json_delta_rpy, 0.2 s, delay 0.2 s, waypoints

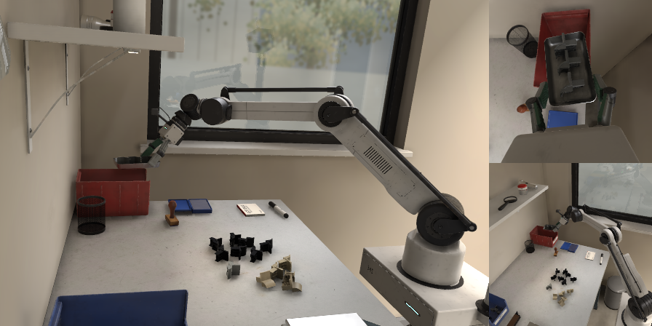R 854 -523 170, 63 13 -77, 20 -98 0, 88. Camera 949 1014 583, -27 -93 -25, -96 26 8

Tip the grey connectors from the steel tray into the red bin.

{"arm": {"position": {"x": 0.7, "y": -2.0, "z": 1.5}, "rotation": {"roll": -1.0, "pitch": 0.4, "yaw": 0.1}, "grip": 0.63}}
